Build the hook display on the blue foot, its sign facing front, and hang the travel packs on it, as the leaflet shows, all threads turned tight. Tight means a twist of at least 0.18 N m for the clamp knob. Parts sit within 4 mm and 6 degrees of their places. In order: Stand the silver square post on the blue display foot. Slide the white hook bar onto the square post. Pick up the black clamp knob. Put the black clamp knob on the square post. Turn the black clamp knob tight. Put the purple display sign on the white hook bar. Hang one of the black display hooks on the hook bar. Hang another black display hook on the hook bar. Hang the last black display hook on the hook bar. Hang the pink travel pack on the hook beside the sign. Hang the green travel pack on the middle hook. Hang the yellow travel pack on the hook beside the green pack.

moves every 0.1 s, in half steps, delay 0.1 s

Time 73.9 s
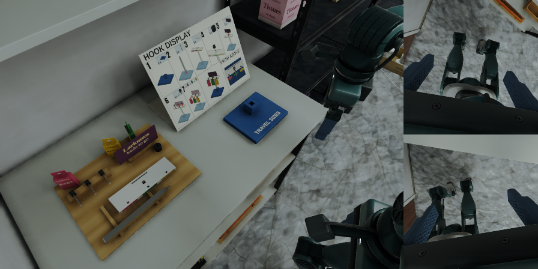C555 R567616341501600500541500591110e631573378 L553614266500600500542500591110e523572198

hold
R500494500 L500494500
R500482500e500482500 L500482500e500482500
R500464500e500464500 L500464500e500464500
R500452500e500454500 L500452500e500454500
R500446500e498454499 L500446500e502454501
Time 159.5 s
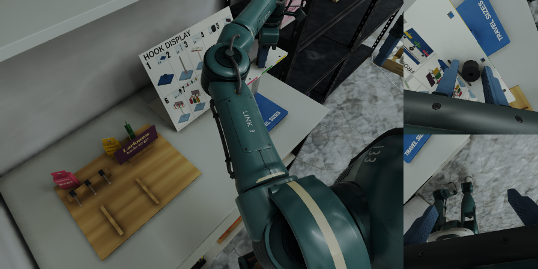C555 R615600374500600499596500529110e685557350 L542627409501600500503500400036e507581343

L500500500500436500500
L500500500500464500500
hold
hold
hold
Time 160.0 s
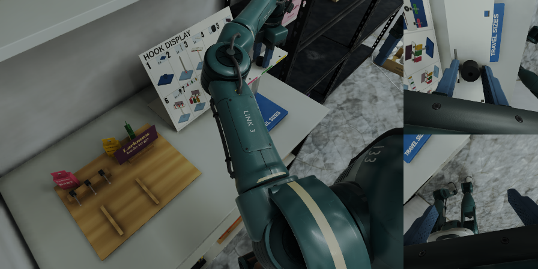C555 R615600374500600499596500529110e685557350 L542627409501600500550500413036e508580343

hold
hold
hold
L499502502
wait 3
L501500498500506500464
L501500498500512500500
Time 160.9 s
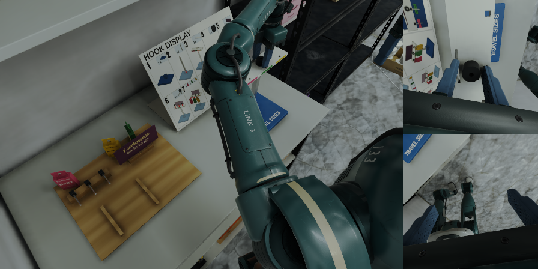C555 R615600374500600499596500529110e685557350 L542627410501600500550500413036e508580343

L500500500500518500500
L499500502500528500500
L500500500500548500500
L500500500500570500500
L500500500500590500500
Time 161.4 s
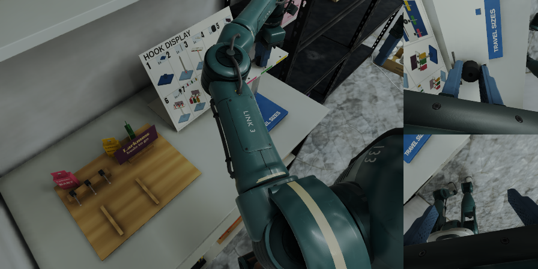C555 R615600374500600499596500529110e685557350 L542627409501600500529500404026e508581343

L500500500500600500500
L500500500500606500500
L500500500500608500500
L500500500500610500500
L500500500500608500500
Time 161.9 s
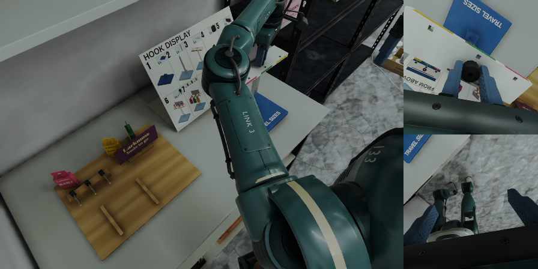C555 R615600374500600499596500529110e685557350 L542627409501600500444500417026e508582343

L500500500500608500500
L500500500500608500500
L500500500500610500500
L500500500500608500500
L502500501501608498500
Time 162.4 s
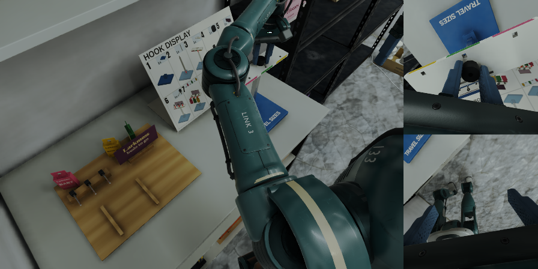C555 R615600374500600499596500529110e685557350 L542627409500600500400500500026e508583343

L502500501501606498500
L502498501498608499500
L500498500498608499500
L500498500498610499500
L500498500500606500500
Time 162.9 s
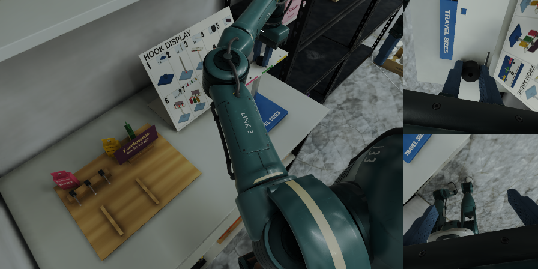C555 R615600374500600499596500529110e685557350 L542627410500600500443500582026e508583343

L500498500500586500500
L500498500500566500500
L500498500500544500500
L500498500500528500500
L500498500500522500500
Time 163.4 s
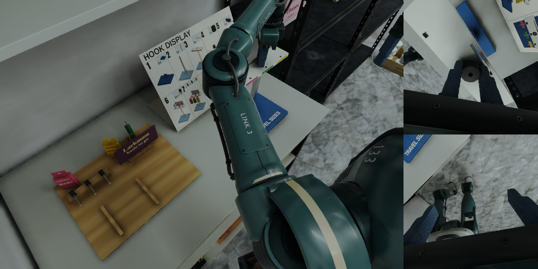C555 R615600374500600499596500529110e685557350 L542627410500600500509500600026e508584344

L500498500500522500500
L501498498500520500500
L501498498500520500500
L500498500500520500500
L500498500500520500500
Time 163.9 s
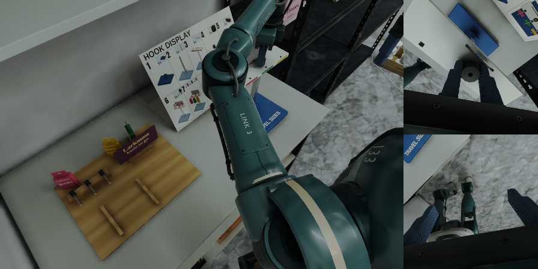C555 R615600374500600499596500529110e685557350 L542628409500600500528500596026e508584343

L500498500500520500500
L500498500500522500500
L500498500500522500500
L500498500500520500500
L501498498500516500500
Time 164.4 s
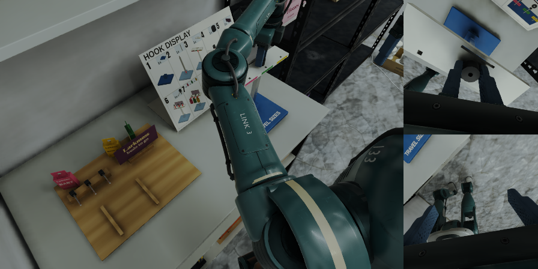C555 R615600374500600499596500529110e685557350 L542628410500600500545500589026e507584344

L501498498500512500500
L501498498500508500500
L500498500500508500500
L500498500500508500500
L500498500500508500500
